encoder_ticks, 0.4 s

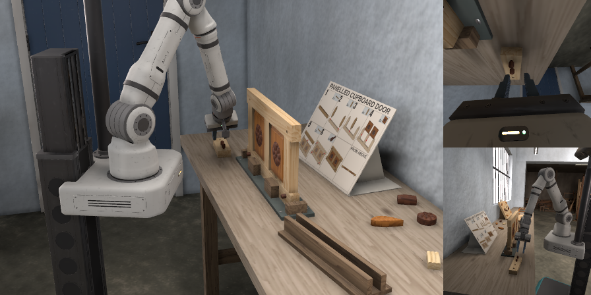R joints -53 30 132 105 31 21, 255 440 83, -16 61 -77, -94 -34 -8, 30. Torso joints 499. Base. Camera 544 -1542 739, -13 93 -33, 99 13 -2
1449,2388,3554,3244,2402,2286,30,499,0,0,2048

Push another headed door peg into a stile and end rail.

1405,2408,3489,3239,2372,2442,30,499,0,0,2048
